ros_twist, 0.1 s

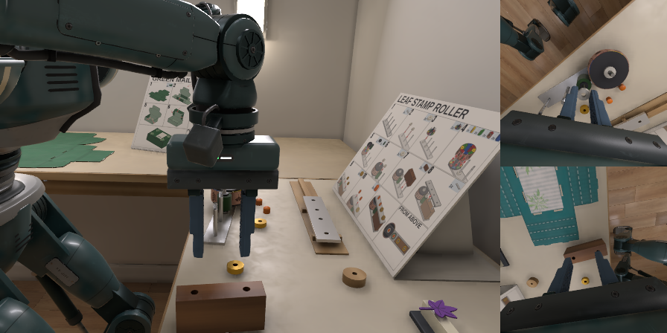R 400 -311 130, 0 0 -100, -100 -6 0, 40. L 391 60 93, 1 0 -100, 79 61 0, 21. Base. Camera 410 -676 328, 5 96 -28, 100 -4 3

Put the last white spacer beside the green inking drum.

right_twist: {linear: {x: 0.000, y: 0.000, z: 0.000}, angular: {x: 0.00, y: 0.00, z: 0.00}}
right_gripper: {position: 0.040}
left_twist: {linear: {x: 0.001, y: 0.000, z: -0.020}, angular: {x: 0.00, y: 0.00, z: 0.00}}
left_gripper: {position: 0.019}
cmd_vel: {linear: {x: 0.000, y: 0.000}, angular: {z: 0.00}}
